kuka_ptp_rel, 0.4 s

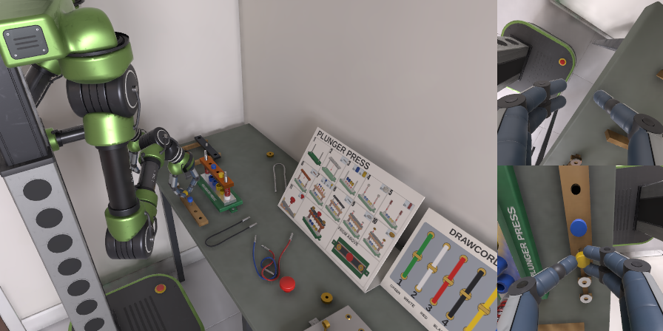R joints -58 -17 127 -33 -86 -127, 291 4 825, 1 0 -100, -100 0 -1, 6, tips 0 -12 144, 12 12 145, -12 11 145. L joints -1 -51 141 -20 -54 -148, 217 249 810, 0 0 -100, 91 41 0, 33, tips 0 26 146, 12 -25 146, -12 -25 146. Torso joints 594. Base. Camera -43 -1072 1679, 39 72 -57, 87 -50 -4

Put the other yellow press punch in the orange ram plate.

R: PTP_REL {A1 0.27, A2 1.81, A3 4.69, A4 0.17, A5 -5.29, A6 -3.78}
R: GRIP(0.0)
R: SET_thumb({thumb_x 0.0, thumb_y -0.6, thumb_z 1.0})
R: SET_middle({middle_x 0.0, middle_y 0.8, middle_z 1.0})
L: PTP_REL {A1 0.04, A2 0.01, A3 -0.01, A4 0.03, A5 0.02, A6 -0.05}
L: GRIP(32.9)
